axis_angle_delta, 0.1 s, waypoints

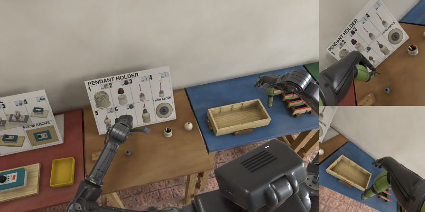R 473 -297 289, 0 0 -100, 100 0 0, 96, tips 15 -12 123, 21 106 124, 4 106 125, -13 107 122, -28 104 102. L 524 294 151, 10 -1 -100, -98 18 -10, 0, tips 15 -38 125, 17 -51 126, 6 -44 69, -10 -41 61, -22 -40 55. Base. Camera -99 252 1137, 59 -10 -80, -22 -97 -4

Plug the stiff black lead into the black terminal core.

right position: 0.0 0.0 0.0; rotation: 0.47 -0.88 -0.03 0.1
left position: 0.9 -9.4 -1.0; rotation: -0.20 0.96 -0.20 1.3; thumb: 0.1 -0.4 -0.1; index: 0.0 0.4 -0.1; middle: 0.0 0.0 0.0; ring: 0.0 0.0 0.0; little: 0.0 0.0 0.0
base: 0.0 0.0 0.0
